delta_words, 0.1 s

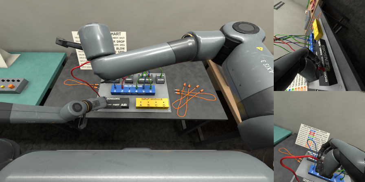R -168 330 355, -35 94 5, 10 -2 100, 0, tips 18 35 108, 24 52 109, 6 45 63, -14 43 56. L -225 629 300, -22 87 45, -92 -3 -38, 5, tips 15 -37 122, 24 -57 124, 6 -60 125, -13 -52 121. Base. Head 0 57. Camera 715, 0 84 54, 100 0 0

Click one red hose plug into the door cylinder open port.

R left 4 up 9 near 9 cw 1t501507496i499494496m500500500r500499501 L left 1 up 10 close 5t508468484i498521490m500514494r500499500 B500500500
